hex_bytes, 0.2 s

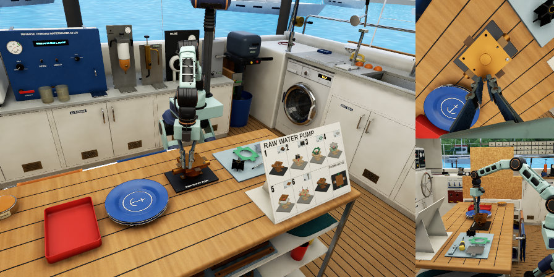R -54 629 883, 0 100 -1, 100 0 -1, 13. Base. Camera 745, 2 50 87, 100 -5 0

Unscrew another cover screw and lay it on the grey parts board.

8027FC8078127FBDAAE86800800800
